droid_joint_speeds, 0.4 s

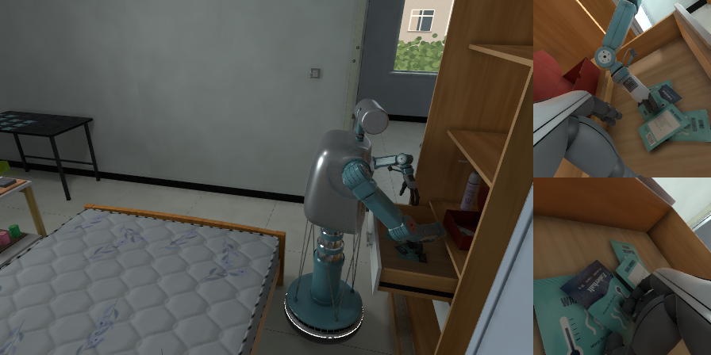R joints 52 7 -71 55 82 -64 -82, 429 9 0, 2 -3 -100, -42 91 -3, 19, tips 17 21 106, 17 67 108, 6 44 74. L joints 16 44 -11 126 67 -82 -24, 390 214 202, 0 0 -100, -47 88 0, 96, tips 15 12 123, 21 -106 124, 4 -106 125. Torso joints 284. Base. Camera -20 -1565 1118, -19 88 -44, 98 22 1

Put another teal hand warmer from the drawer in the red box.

[0.00, -0.03, 0.00, -0.02, -0.01, 0.01, 0.01, 0.82, 0.000, 0.000, 0.000, 0.001, -0.014, 0.001, 0.000, 0.000, 0.000, 0.00, 0.00, 0.00, 0.00, 0.00, 0.00, 0.00, 0.00, 0.000, 0.000, 0.000, 0.000, 0.000, 0.000, 0.000, 0.000, 0.000, 0.000, 0.000, 0.000, 0.000]
